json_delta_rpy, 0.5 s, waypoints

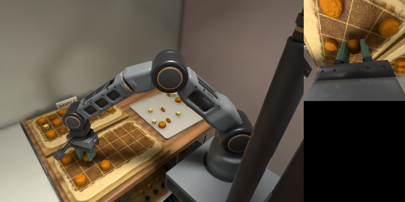R 422 377 68, 0 -2 -100, 87 50 -1, 32. Base. Camera -134 545 670, 62 -55 -56, -66 -75 1

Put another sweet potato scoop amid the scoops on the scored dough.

{"arm": {"position": {"x": -0.5, "y": 10.1, "z": -26.9}, "rotation": {"roll": 0.3, "pitch": -0.1, "yaw": 0.0}, "grip": 0.33}}
